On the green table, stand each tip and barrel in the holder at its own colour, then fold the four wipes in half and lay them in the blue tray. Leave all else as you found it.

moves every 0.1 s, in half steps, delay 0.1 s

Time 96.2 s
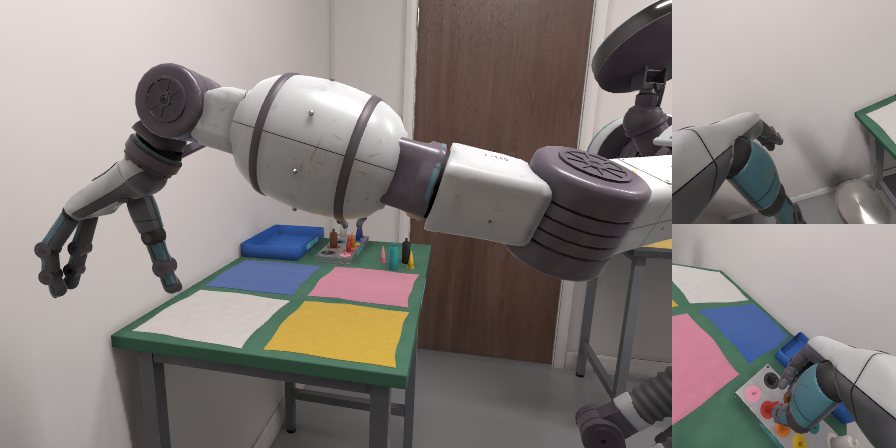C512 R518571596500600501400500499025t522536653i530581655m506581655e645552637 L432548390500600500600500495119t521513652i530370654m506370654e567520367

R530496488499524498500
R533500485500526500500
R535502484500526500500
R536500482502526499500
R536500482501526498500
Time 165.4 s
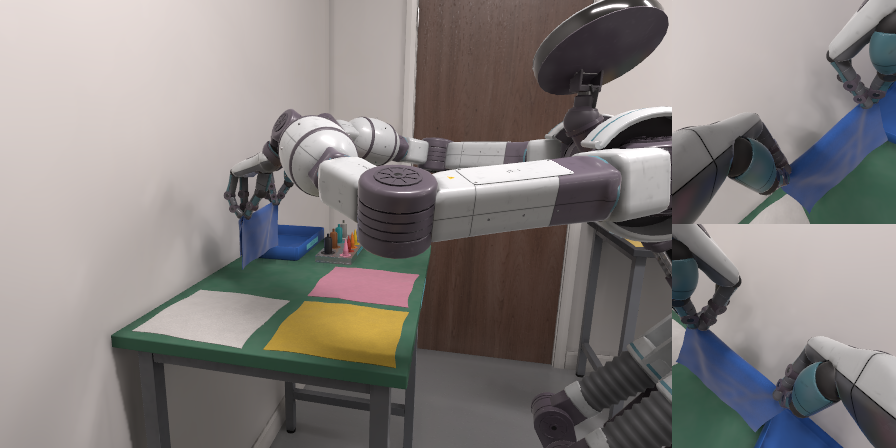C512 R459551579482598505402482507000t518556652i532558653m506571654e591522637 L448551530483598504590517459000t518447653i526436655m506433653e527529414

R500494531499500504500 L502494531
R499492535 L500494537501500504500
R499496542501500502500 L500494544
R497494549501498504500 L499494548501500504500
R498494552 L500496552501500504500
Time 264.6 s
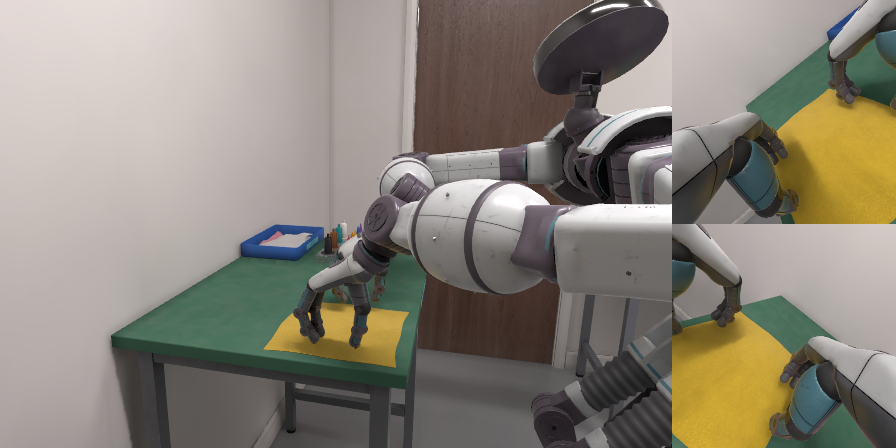C512 R517592490501600500400501507053t521521654i530595655m506595655e564532603 L505593441500600500591500459054t521479653i530405654m506405654e592523335

R502512499500500500500 L500512500
R500508500 L500508500
R500506500 L500506500
R500506500 L500506500
R500508500 L500506500
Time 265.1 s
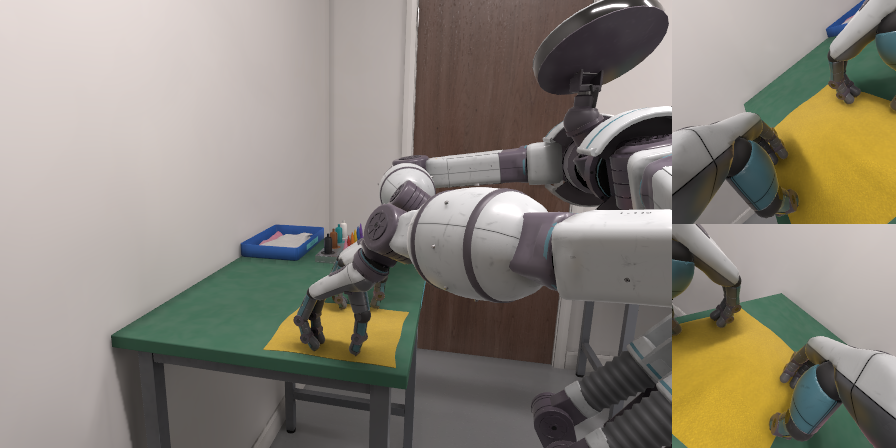C512 R517596490500600500400500508053t521521654i530595655m506595655e565535603 L505596441500600500591500459054t521479653i530405654m506405654e592524335

R500506500 L500506500
R500504500
hold
Lt501500500
hold
Rt500503500i500498500m500498500 Lt501498500i500501500m500502500
Rt500507500i500494500m500495500 Lt501495500i500505500m500505500
hold
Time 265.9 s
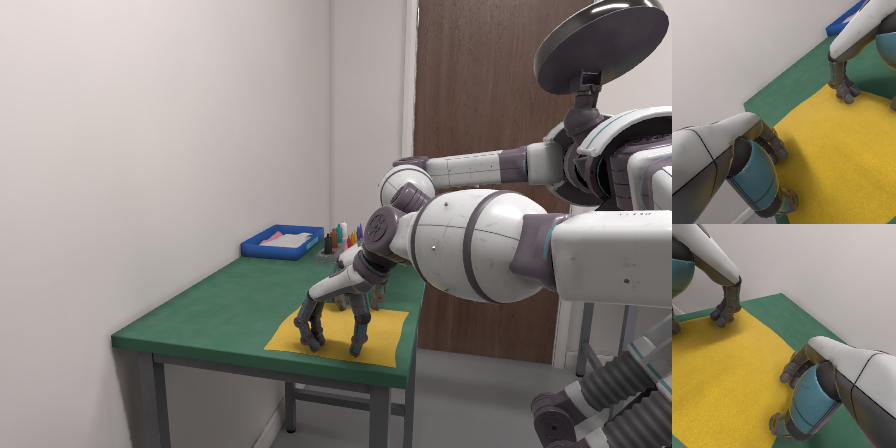C512 R517597490499600500400499508052t521522654i530594655m506595654e565535603 L505597441500600500591500459054t521479653i530405654m506405654e592524335

Rt500506500i500494500m500495500 Li500505500m500505500
Rt500505500i500493500m500495500 L500504500500500500500t500499500i500505500m500505500
Rt500505500m500495500 Li500505500m500505500
R502504499t500505499i500492499m500495500 Li500505500m500505500
Rt500505500i500497499m500495500 Li500505500m500505500
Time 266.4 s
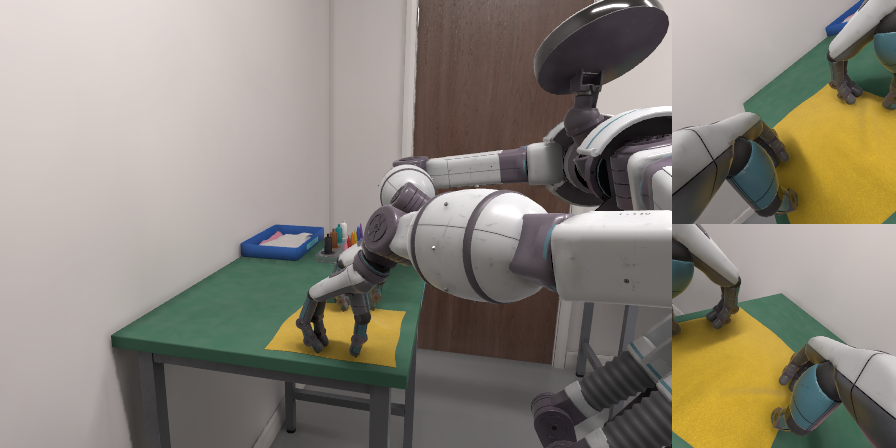C512 R517596490499600500400499508037t521530654i530589656m506587654e565535603 L505597441500600500591500459046t521479654i530413655m506412654e592524335

Rt500505500m500495500 Li500505500m500505500
Rm500495500 Li500506500m500505500
Rt500505500m500495500 Li500506500m500505500
Rt500506500m500495500 Li500507500m500505500
Rt500507499m500494499 Li500503499m500505500
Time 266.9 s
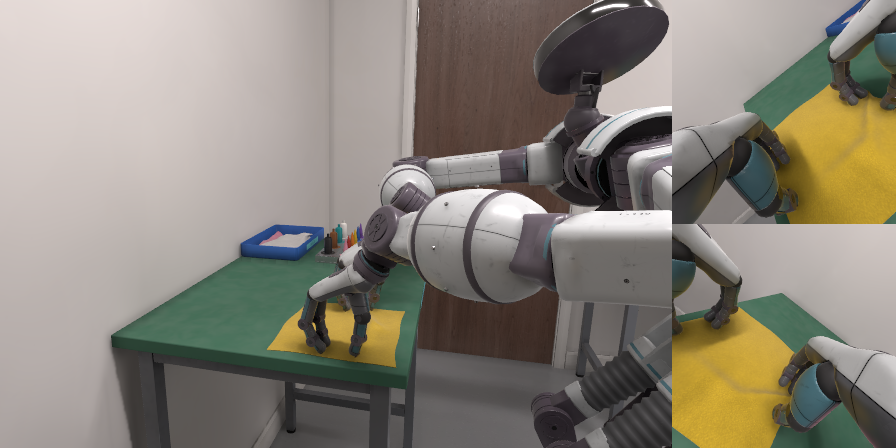C512 R517596490500600500400500508029t521535654i530586655m506582655e565535603 L505597442500600500591500459041t521479654i530417655m506418655e592524335

Rt500507499m500494499 Lm500505500
Rt500507499m500494500 Lm500506500
Rm500495500 Lm500506500
Rt500505500m500496500 Lm500506500
Rt500505500m500495500 Lm500506499
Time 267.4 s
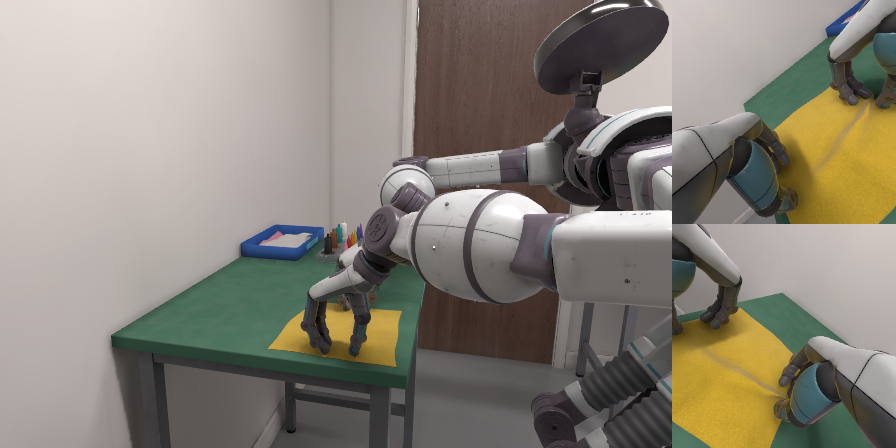C512 R517597490500600500400500508017t521542653i530586655m506573654e565535603 L505597442500600500591500459034t521477653i530419655m506426655e592524335

Rm500495500 Lt501492499i500503499m500503498
Rt500507499m500495500 Lt501482498i500509498m500504498
Rt500503499i500499500m500499499 Lt502474495i500514496m500505497
Rt501511497i500493499m500496498 Lt502475494i500513496m501506497
Rt502519493i500488497m500493496 Lt502483495i500510497m501507498
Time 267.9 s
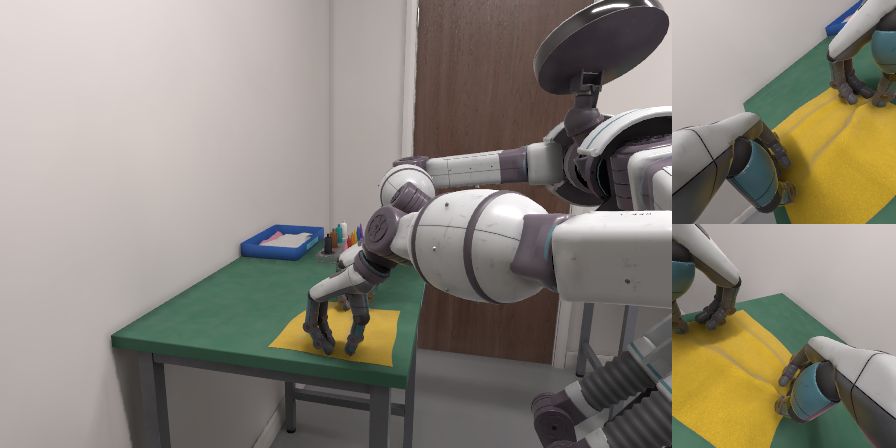C512 R517596490500600500400500508012t521546654i530586655m506570655e565535603 L505597441500600500591500459019t521468653i530425653m506432653e592524335

Rt503524490i500485496m500492496 Li500506499
Rt502517493m500493497 Li499506499m500504500
Lt500492498i499507498m500505499
Lt500491498i499508498m500505499
Lt501490497i500509497m500506499
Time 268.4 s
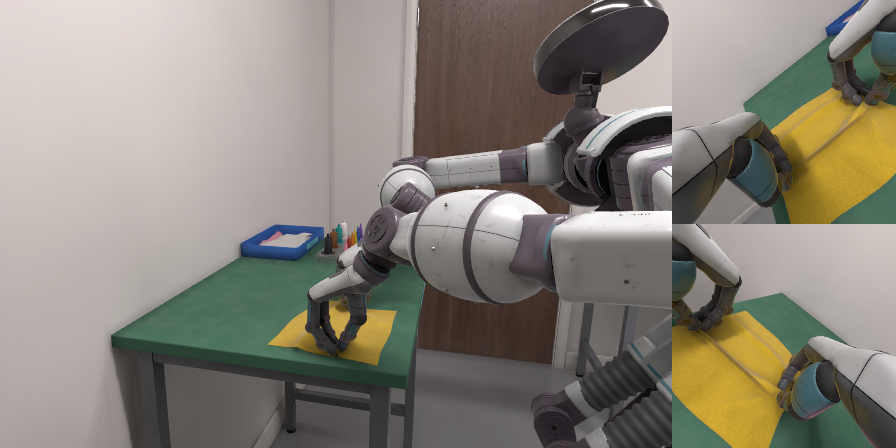C512 R517597490500600500400500508000t523556651i530577653m505567653e565536603 L505597441500600500591500459000t523452649i529435652m506440652e592524335

Rt501514494 Lt501489497i500510497m500506499
Rt501514494m501495498 Lt501488496i500510497m500507498
Lt501487496i500511497
Ri500492498 Lt501486495
Lt501485495i499511495
